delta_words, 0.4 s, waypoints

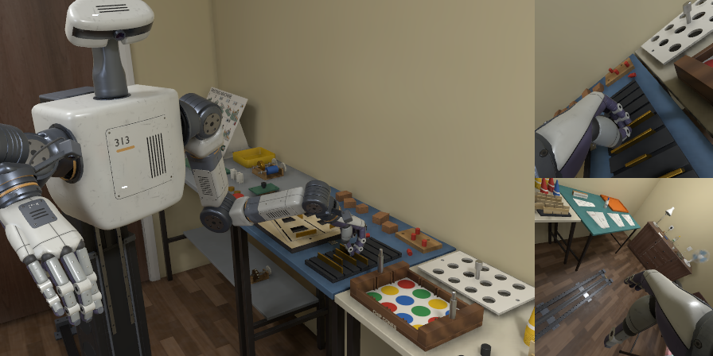R -289 382 634, 0 100 0, 76 0 -65, 96, tips 15 -12 123, 21 106 124, 4 106 125, -13 107 122, -28 104 102. L 211 720 1358, 5 100 3, -85 6 -53, 0, tips 15 -40 123, 23 -53 125, 6 -53 125, -10 -40 64, -21 -39 57. Base. Camera 751, -2 34 94, 100 5 0

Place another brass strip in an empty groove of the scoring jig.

R right 0 L up 13t508455467i494525486m497526483r500500495l501499497 B500500500
